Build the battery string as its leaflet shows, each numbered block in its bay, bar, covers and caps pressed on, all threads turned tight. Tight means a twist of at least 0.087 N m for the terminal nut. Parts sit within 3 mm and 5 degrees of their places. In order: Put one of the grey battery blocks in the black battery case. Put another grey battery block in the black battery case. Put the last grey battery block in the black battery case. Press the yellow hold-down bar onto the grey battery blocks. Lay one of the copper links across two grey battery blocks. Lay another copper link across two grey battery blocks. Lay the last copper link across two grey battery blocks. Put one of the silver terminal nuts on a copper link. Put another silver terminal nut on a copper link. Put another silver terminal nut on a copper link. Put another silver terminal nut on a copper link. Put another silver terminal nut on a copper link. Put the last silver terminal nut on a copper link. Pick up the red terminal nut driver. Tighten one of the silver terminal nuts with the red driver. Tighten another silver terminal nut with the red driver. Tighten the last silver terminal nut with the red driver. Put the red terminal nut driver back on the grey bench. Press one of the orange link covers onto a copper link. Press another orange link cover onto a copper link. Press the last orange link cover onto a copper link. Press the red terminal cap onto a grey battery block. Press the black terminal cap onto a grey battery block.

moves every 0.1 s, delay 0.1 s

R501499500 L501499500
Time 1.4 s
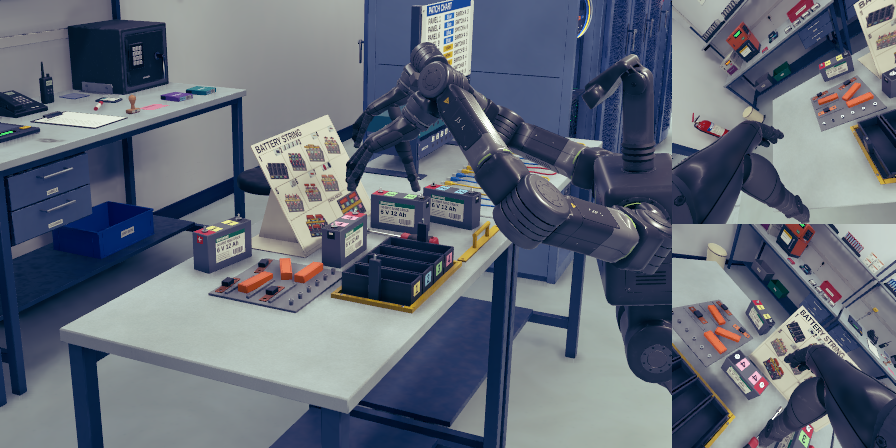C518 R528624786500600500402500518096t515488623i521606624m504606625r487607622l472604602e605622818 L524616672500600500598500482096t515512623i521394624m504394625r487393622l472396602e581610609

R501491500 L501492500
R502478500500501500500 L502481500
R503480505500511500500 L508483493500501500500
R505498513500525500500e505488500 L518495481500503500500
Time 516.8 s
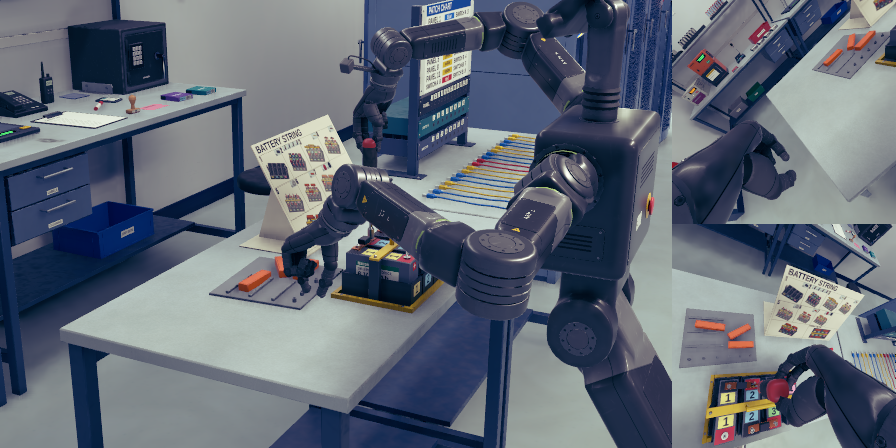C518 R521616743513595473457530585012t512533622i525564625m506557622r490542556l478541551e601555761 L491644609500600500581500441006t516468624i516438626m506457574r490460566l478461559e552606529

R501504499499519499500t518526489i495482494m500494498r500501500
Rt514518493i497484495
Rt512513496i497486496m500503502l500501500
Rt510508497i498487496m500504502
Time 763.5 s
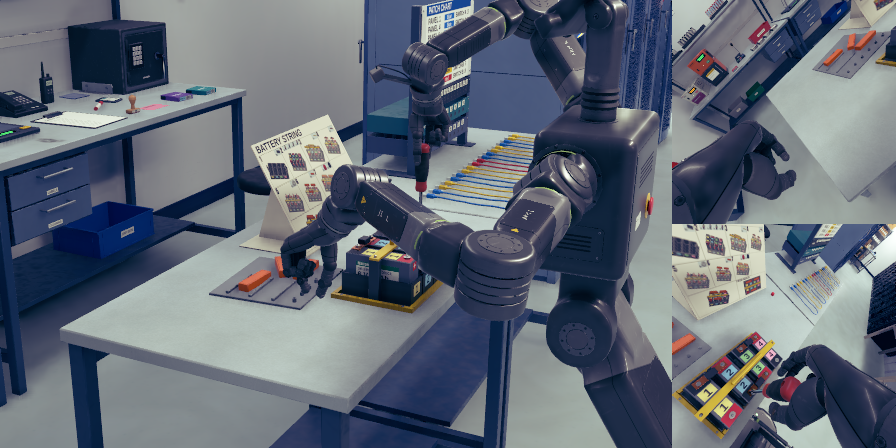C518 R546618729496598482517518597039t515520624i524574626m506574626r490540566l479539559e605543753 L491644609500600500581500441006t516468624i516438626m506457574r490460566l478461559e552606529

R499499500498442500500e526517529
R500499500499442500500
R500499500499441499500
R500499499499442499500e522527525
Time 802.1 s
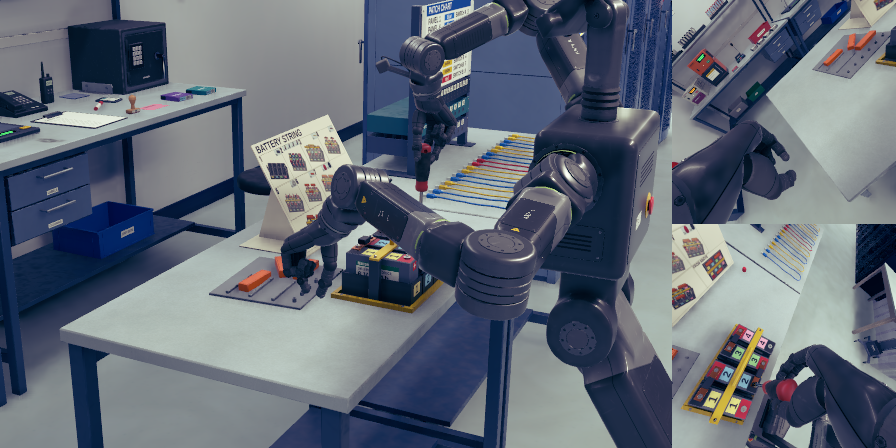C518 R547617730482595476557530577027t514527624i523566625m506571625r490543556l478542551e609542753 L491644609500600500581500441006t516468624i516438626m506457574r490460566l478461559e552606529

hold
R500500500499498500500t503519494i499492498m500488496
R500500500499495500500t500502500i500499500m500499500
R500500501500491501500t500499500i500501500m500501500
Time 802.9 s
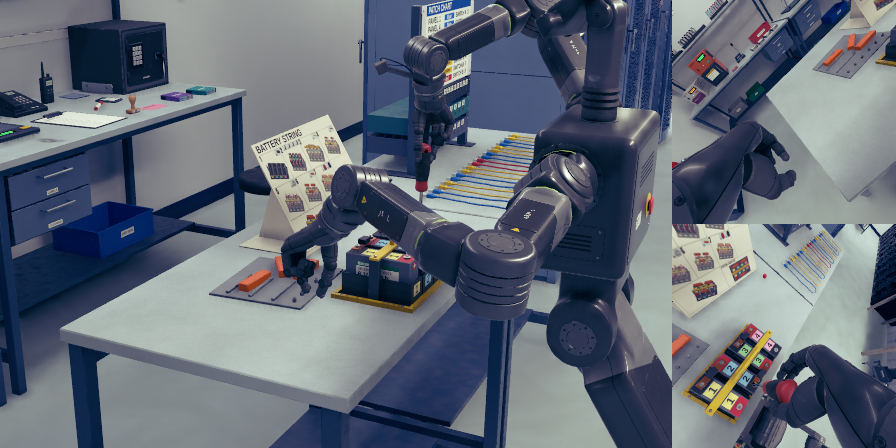C518 R547617729489595471534531589032t515524625i523569625m505573625r490543556l478542551e610544756 L491644609500600500581500441006t516468624i516438626m506457574r490460566l478461559e552606529

R497500500500447500500t500496500i500503500m501502500r500498506l500500503
R498499499500446500500i500502500m501500500r500498504l500499504e513516519
R498499499500447501500t501500500m501497500r500497504l501497504
R498499498500447501500r500498504l501498505
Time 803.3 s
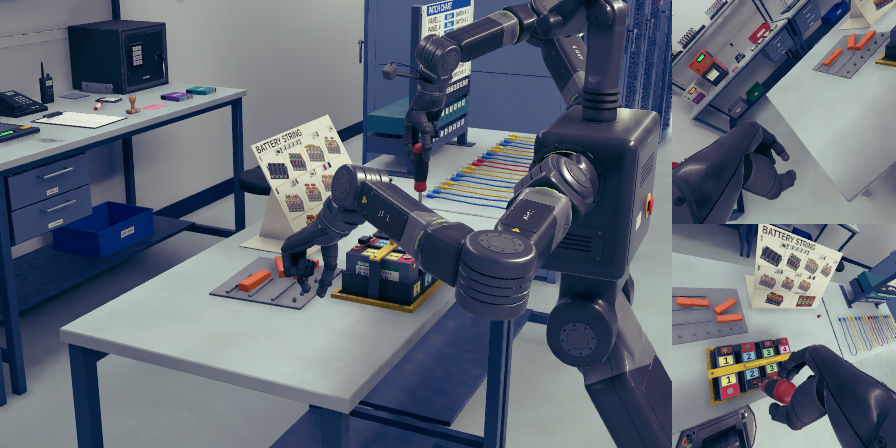C518 R546617729513595471463531587040t514520625i523572625m506576625r490541560l478541554e615550764 L491644609500600500581500441006t516468624i516438626m506457574r490460566l478461559e552606529

R499500498500447500500e510519517
R500500498500447500500
R500500498500447501500r500500502l500500501
R501499498500447501500l500500501e502520512
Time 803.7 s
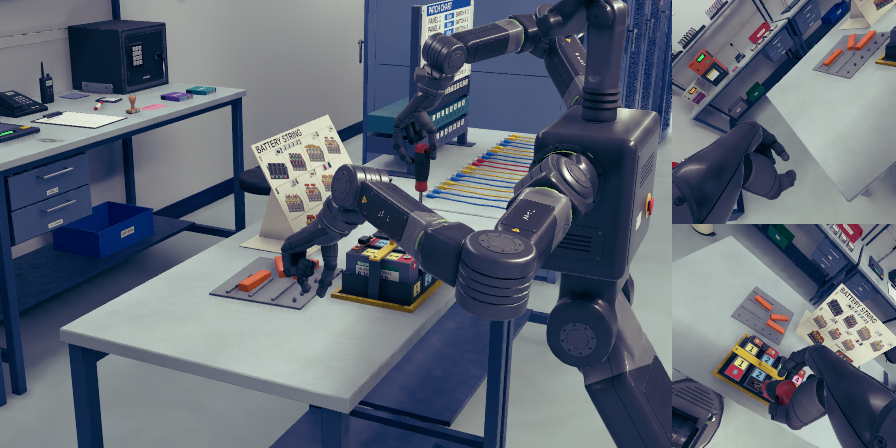C518 R546617729529595488412531536038t515520625i523573625m506573625r490539564l479539559e619558771 L491644609500600500581500441006t516468624i516438626m506457574r490460566l478461559e552606529

R502499498500446500500r500501501
R502500498500446500500r500501501
R502500498500447500500e491516505
R503500499500447500500
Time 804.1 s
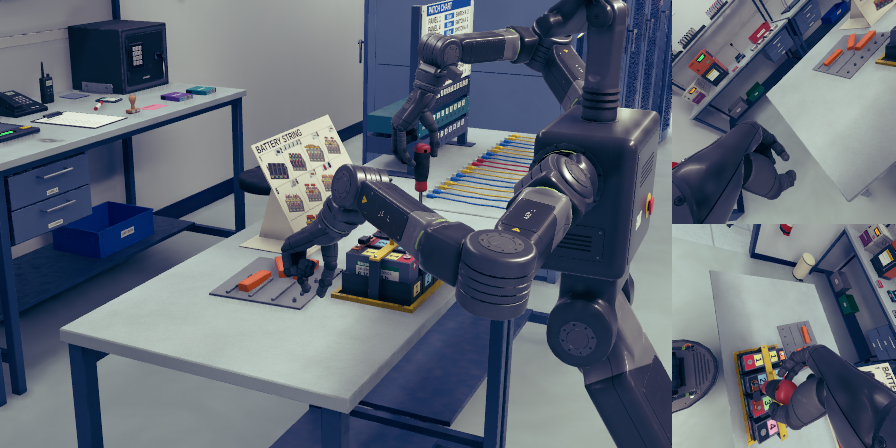C518 R546617728529595512412531464038t515520625i523573625m506573625r490540565l478539559e618566775 L491644609500600500581500441006t516468624i516438626m506457574r490460566l478461559e552606529

R503499499500450500500
R502500500499467500500e491506500
hold
R501499501
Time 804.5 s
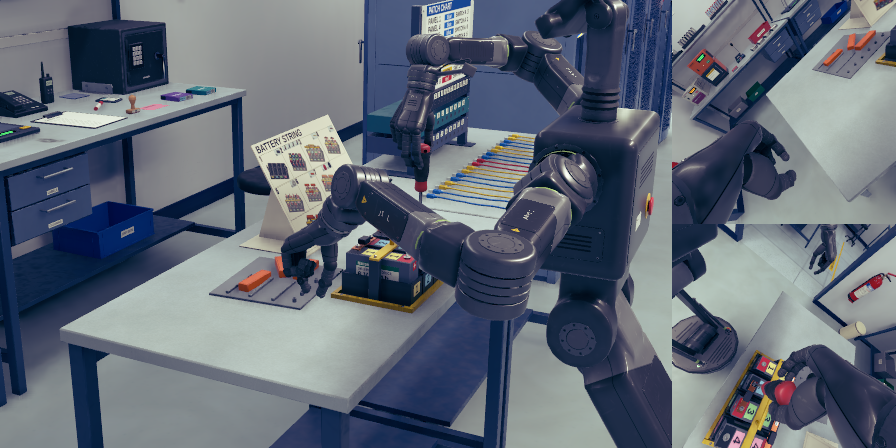C518 R547617728516595527452531418038t515520625i523573625m506573625r490540566l478539560e614571776 L491644609500600500581500441006t516468624i516438626m506457574r490460566l478461559e552606529

hold
hold
hold
R500500501500505500500t500506500i501496501m500494500
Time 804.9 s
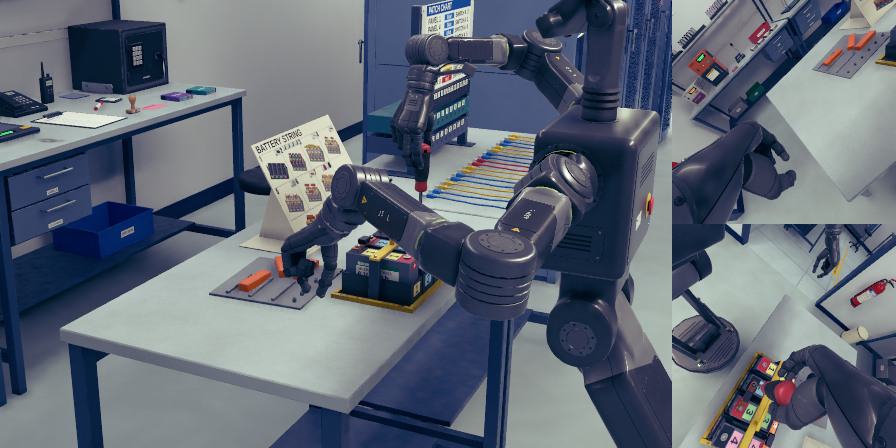C518 R547617728515595527453531417038t515520625i523573625m506573625r490540566l478539560e614571776 L491644609500600500581500441006t516468624i516438626m506457574r490460566l478461559e552606529

R500499501500513500500t500512500i501490501m500488500
R500499502500529500500t500509500i500492500m500492500
R499500503500544500500t501512497i499497498m500495497r500500499l501500499
R499500503500550500500t503526491i498494497m499490494r500500497l501500497e511485496
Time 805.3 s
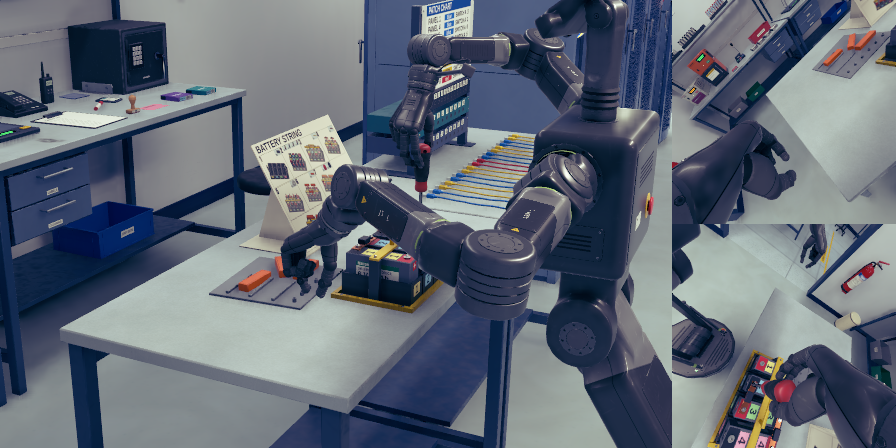C518 R547617728521595523437531429030t515523626i524567626m507569627r490540566l478539560e616570776 L491644609500600500581500441006t516468624i516438626m506457574r490460566l478461559e552606529

R499500504500552500500t505528490i498493497m499488494
R499499504500552500500t507528490i498490497m499484494r500500497l501500497
R500500504500553500500t508529489i498488496m499481492r500500497l500500498e503480490
R500500504501552500500t509531488i498487496m499479492l500500498e499476486
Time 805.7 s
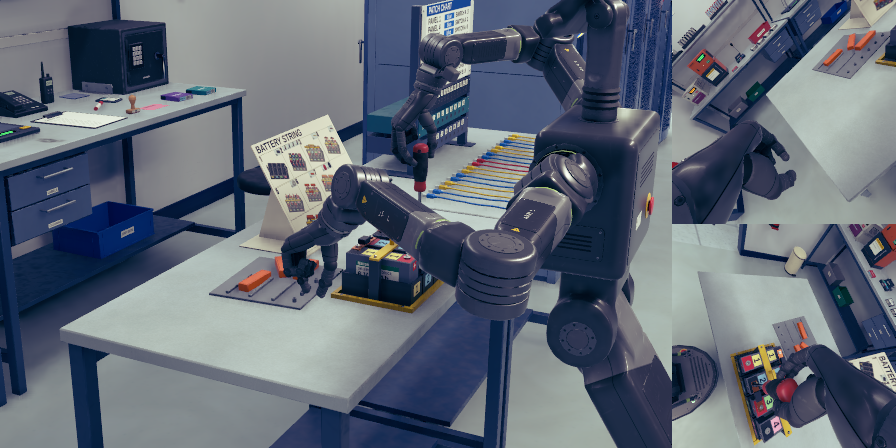C518 R546617728531595502405531490028t511527624i524568625m507572626r490540563l479539557e620564774 L491644609500600500581500441006t516468624i516438626m506457574r490460566l478461559e552606529

R501499504501549499500t510531488r500500497l500500498e496478486
R501499503500532499500t512531488l500501498e495486490
Rt513531488r500501497l500501498
hold
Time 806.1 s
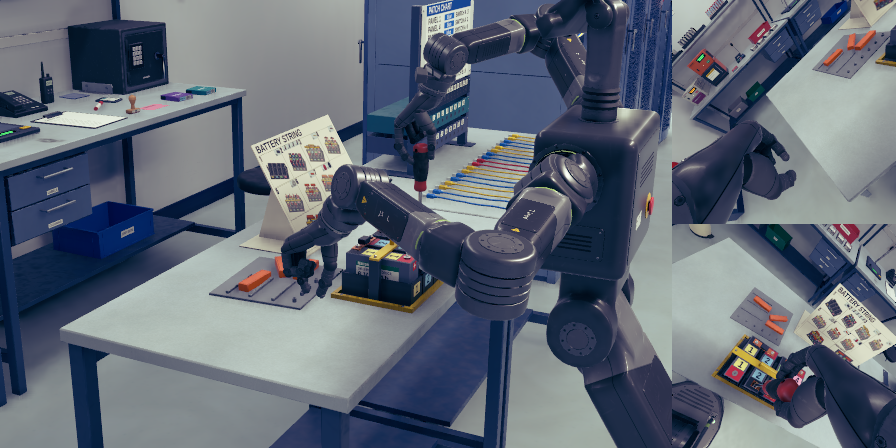C518 R546617729526595484417530548027t509527624i524567625m507572625r490540560l479540554e620556770 L491644609500600500581500441006t516468624i516438626m506457574r490460566l478461559e552606529

R501499502500501499500t513531487r500501498l500501498
hold
Rt511524492i498491497m499484494
R501499500500498499500t503508498i499497499m499494498l500500501
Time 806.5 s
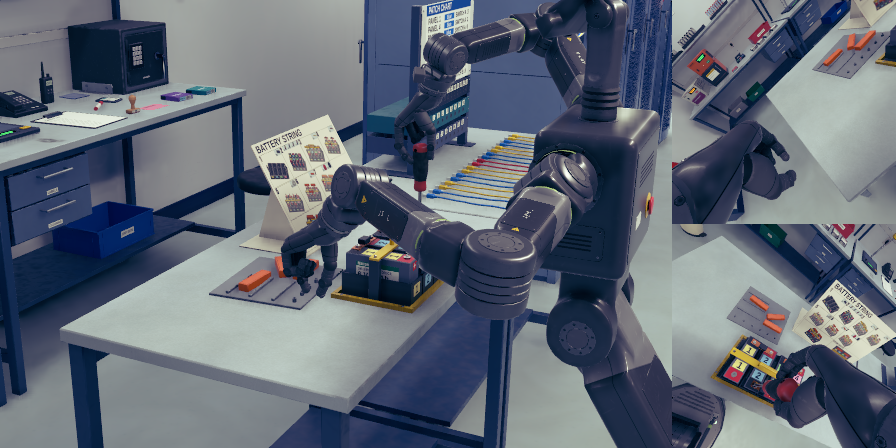C518 R546617729526595484418530549027t511527624i524567625m507572626r490541557l478541552e619556770 L491644609500600500581500441006t516468624i516438626m506457574r490460566l478461559e552606529

R501499500500495499500t499500500i500501500m500501500r500500501l500499501
R500500501500491500500t499499500i500501500
R500500500500484500500t500499500i500502500m500502500
R501501499500467501500t501498500i500502500m500503500
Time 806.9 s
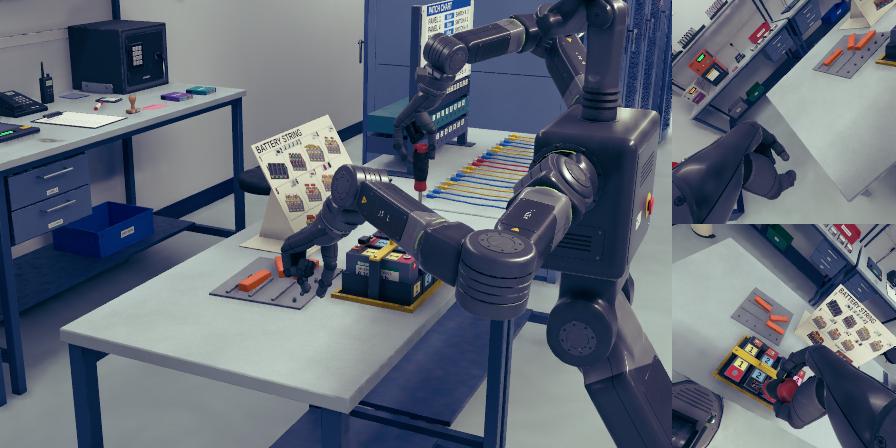C518 R546617729527595486415530543031t510525624i524569625m507573625r491541558l478540552e620557770 L491644609500600500581500441006t516468624i516438626m506457574r490460566l478461559e552606529

R502502498500450502500t500496500i500504500m500505500e505520512
R502502498500441502500i500503500
R502500498500444503500t502496500i500501500m500501500r500500502l500500502
R501499499499464502500t503498501m500497500r500498503l501498503
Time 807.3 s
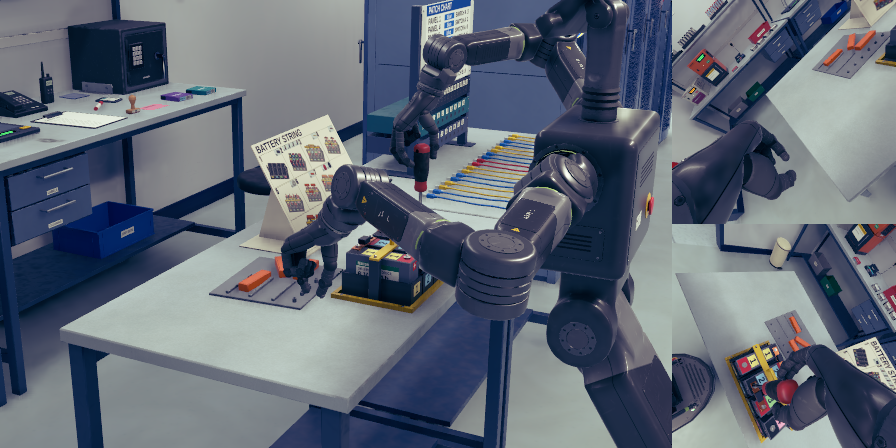C518 R546618728528596505406529483038t510522624i524572625m507577625r491541558l478540553e621564775 L491644609500600500581500441006t516468624i516438626m506457574r490460566l478461559e552606529

Rt504499501i499500501m500496500r500499506l501499505
hold
Rl500501503
Rt502509500i497493500m497493500l500500501
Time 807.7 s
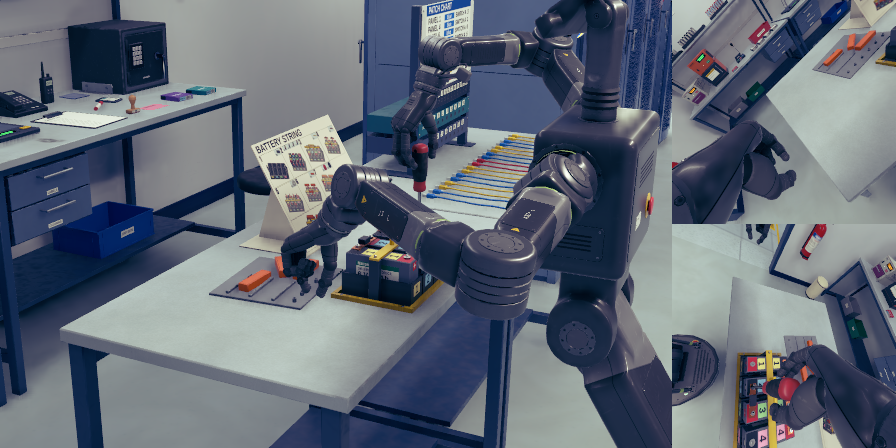C518 R546618728524596513415527454039t514520625i524573626m507574625r491540563l479539557e620568777 L491644609500600500581500441006t516468624i516438626m506457574r490460566l478461559e552606529

Ri499495501m497494502
Ri499494501m497494502
Rt501506499i500494500m499494501
Rt501508498i500493500m499493500
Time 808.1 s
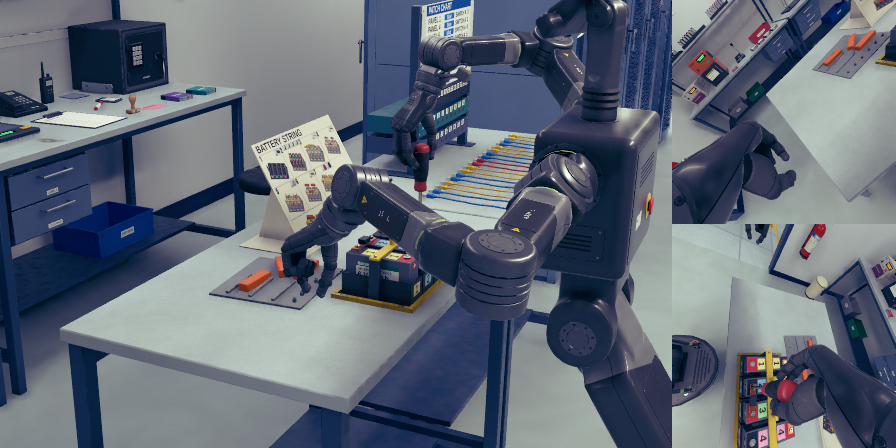C518 R546618728524596512415527454028t515525625i522568627m504569627r491540564l479539558e620568777 L491644609500600500581500441006t516468624i516438626m506457574r490460566l478461559e552606529

Rt501512497i500494500m499492499
Rt501515497i500494500m500491499
Rt501517496i499491498
Rt501519496m501492498
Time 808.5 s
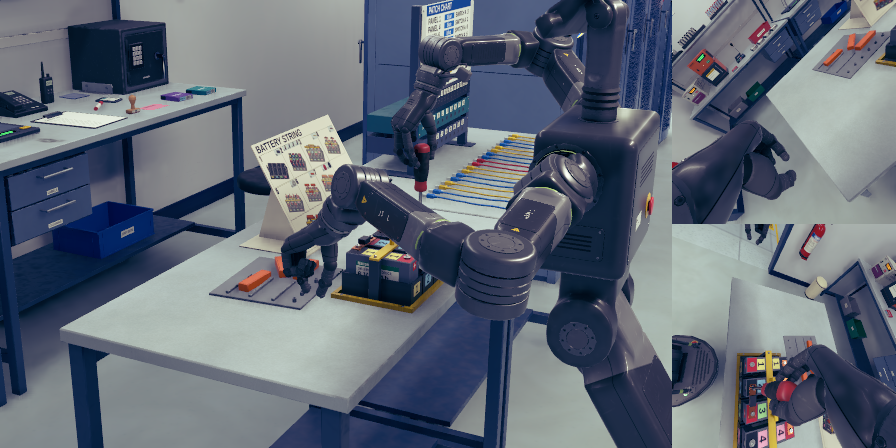C518 R546618728523596512415526454025t516525625i522564628m502566629r491540564l479539558e620568777 L491644609500600500581500441006t516468624i516438626m506457574r490460566l478461559e552606529

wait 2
R501500501500497500500
R501499501501494500500
R501496501
R501493501500499499500
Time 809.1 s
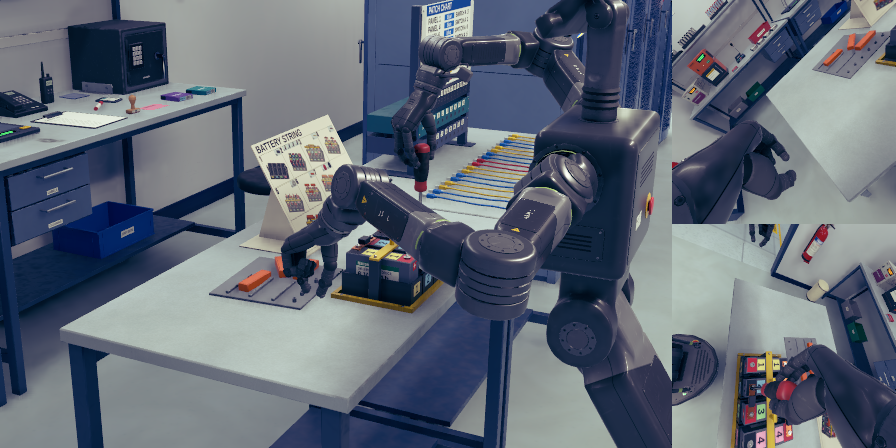C518 R546618728522597514417526451025t516526625i522565628m502567629r491540564l479539558e620569777 L491644609500600500581500441006t516468624i516438626m506457574r490460566l478461559e552606529

R501492501
R501493501e500494497
R501495501
hold
